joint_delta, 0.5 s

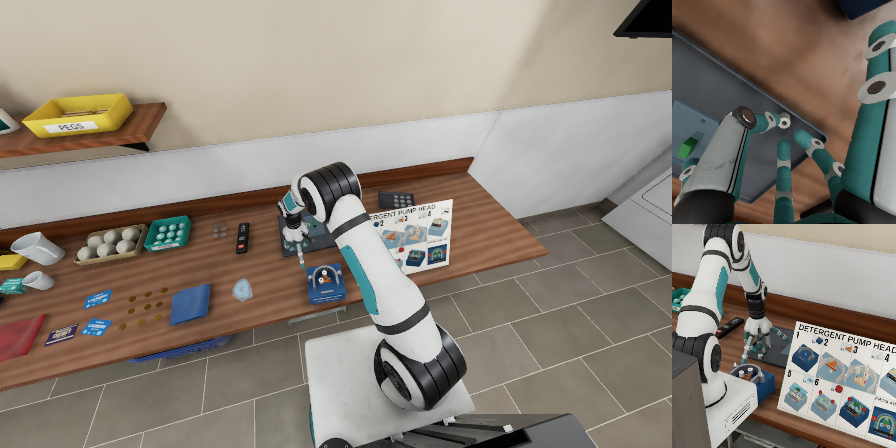R joints -21 54 86 0 40 -55, 622 213 47, 0 0 -100, 25 97 0, 27, tips 0 -21 147, 113 -37 129, 13 17 147, -13 17 147, -112 -37 129. Torso joints 766. Base. Camera 19 172 881, 63 -14 -76, -21 -98 0

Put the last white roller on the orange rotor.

R500525487501488501492t500505500i500500501m497496500r503496500l500500500 B500500500
